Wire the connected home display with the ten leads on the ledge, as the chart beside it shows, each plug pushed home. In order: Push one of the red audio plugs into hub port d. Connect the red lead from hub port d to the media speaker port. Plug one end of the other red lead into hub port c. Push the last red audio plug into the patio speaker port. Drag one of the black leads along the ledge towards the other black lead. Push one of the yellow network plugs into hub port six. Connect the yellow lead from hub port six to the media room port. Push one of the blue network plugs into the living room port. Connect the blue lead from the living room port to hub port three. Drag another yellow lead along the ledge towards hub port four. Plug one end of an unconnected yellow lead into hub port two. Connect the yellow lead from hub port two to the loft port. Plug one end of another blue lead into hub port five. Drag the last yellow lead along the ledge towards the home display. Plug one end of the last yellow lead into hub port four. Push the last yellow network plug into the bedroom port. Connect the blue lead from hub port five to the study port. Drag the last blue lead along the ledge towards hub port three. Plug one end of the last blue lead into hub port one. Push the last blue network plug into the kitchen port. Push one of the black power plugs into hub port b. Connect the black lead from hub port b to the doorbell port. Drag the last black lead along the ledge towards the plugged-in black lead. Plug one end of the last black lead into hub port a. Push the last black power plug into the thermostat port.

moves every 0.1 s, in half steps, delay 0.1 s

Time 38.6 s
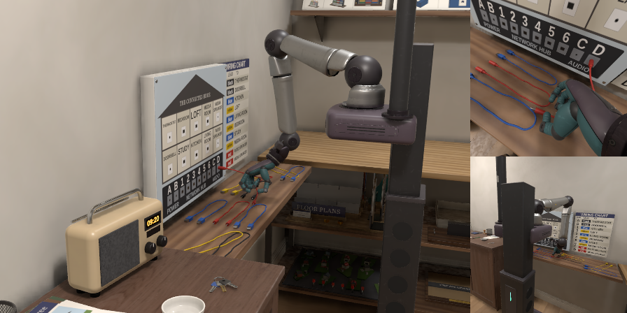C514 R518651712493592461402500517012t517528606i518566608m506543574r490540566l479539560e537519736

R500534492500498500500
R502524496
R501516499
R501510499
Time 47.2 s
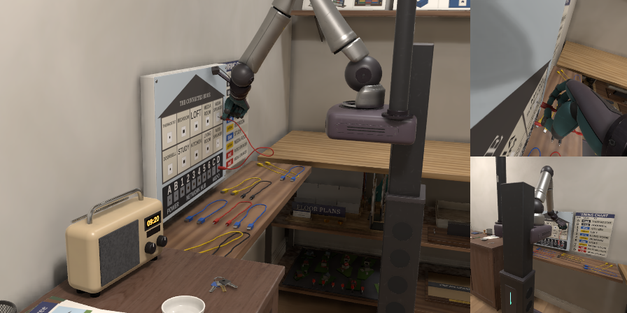C514 R491584735459590514533500594000t518536606i519557608m507545562r490544555l478542550e552465690

Rt502513493i502488492
R500498500t503515491i503486491
Rt503517489i504484489
Rt503519488i504483488
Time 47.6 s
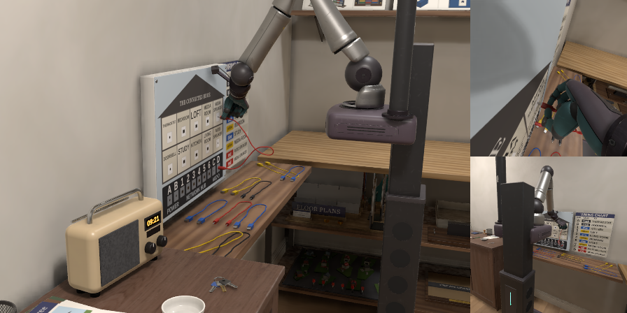C514 R491584735459590514533500594000t518536606i518557608m507545563r490543556l478542551e552465690

Rt503520487i504482487
hold
R497498503
R493496504500500503500
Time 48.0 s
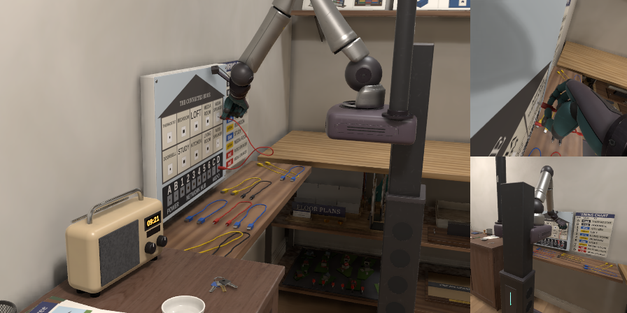C514 R491584735459590514533500594000t518536606i519557608m507545563r490543556l478542551e552465690

R490496504501500504500
R486496505501500507500
R486498505502500506500
R483496505501500507500
